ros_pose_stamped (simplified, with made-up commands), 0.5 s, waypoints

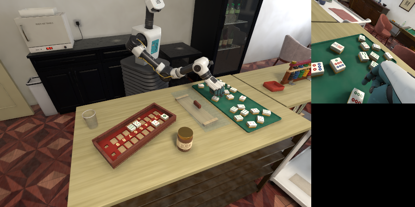R 705 -97 49, 11 19 -98, 99 -10 9, 28, tips 15 17 125, 15 77 126, 6 43 74, -10 40 66, -22 39 60. Base. Camera 951 -983 611, -53 61 -60, 77 64 -3
pose: {position: {x: 0.7052, y: -0.0968, z: 0.0491}, orientation: {x: -0.734, y: -0.670, z: -0.104, w: 0.031}}
gripper: {position: 0.0282}
thumb: {thumb_x: 0.0150, thumb_y: 0.0168, thumb_z: 0.1248}
index: {index_x: 0.0145, index_y: 0.0768, index_z: 0.1258}
middle: {middle_x: 0.0061, middle_y: 0.0433, middle_z: 0.0740}
ring: {ring_x: -0.0099, ring_y: 0.0400, ring_z: 0.0661}
little: {little_x: -0.0215, little_y: 0.0391, little_z: 0.0598}
base: {forward: 0.0000, left: 0.0000, turn_left: 0.000}

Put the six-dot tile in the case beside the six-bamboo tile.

pose: {position: {x: 0.7051, y: -0.0971, z: 0.0289}, orientation: {x: -0.731, y: -0.673, z: -0.106, w: 0.029}}
gripper: {position: 0.0292}
thumb: {thumb_x: 0.0150, thumb_y: 0.0159, thumb_z: 0.1248}
index: {index_x: 0.0155, index_y: 0.0778, index_z: 0.1258}
middle: {middle_x: 0.0057, middle_y: 0.0437, middle_z: 0.0736}
ring: {ring_x: -0.0099, ring_y: 0.0400, ring_z: 0.0662}
little: {little_x: -0.0212, little_y: 0.0392, little_z: 0.0592}
base: {forward: -0.0003, left: -0.0006, turn_left: 0.000}
